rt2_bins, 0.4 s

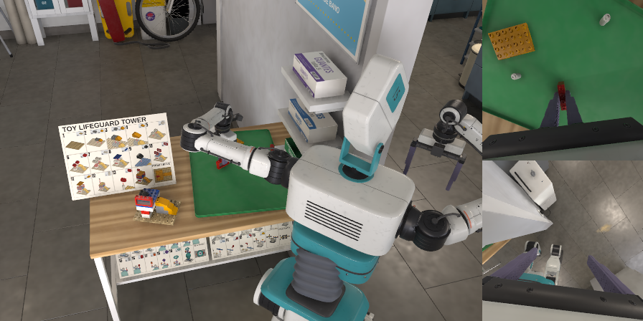R 330 -174 303, 0 0 -100, 0 -100 0, 128. L 291 626 37, 0 0 -100, -25 -97 0, 14. Base. Camera -912 -221 1246, 65 41 -64, 54 -84 2

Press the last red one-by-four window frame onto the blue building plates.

0 128 128 128 128 128 128 0 109 133 162 128 128 116 254 128 128 128
